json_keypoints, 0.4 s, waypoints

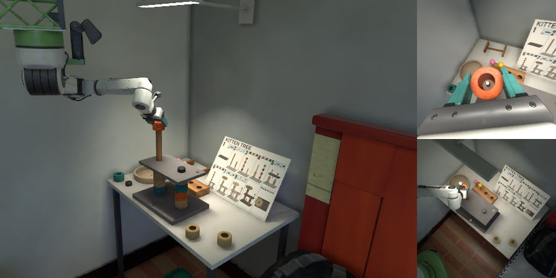R 789 289 1131, 48 59 -64, 78 -63 0, 60. Base. Camera 426 -1164 1541, 38 87 -31, 92 -39 4
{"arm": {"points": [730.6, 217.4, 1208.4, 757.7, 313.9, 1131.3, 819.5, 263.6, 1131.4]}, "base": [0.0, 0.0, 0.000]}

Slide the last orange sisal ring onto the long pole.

{"arm": {"points": [731.4, 218.1, 1100.7, 761.6, 312.1, 1023.6, 817.5, 266.8, 1023.7]}, "base": [-0.1, 0.0, 0.000]}
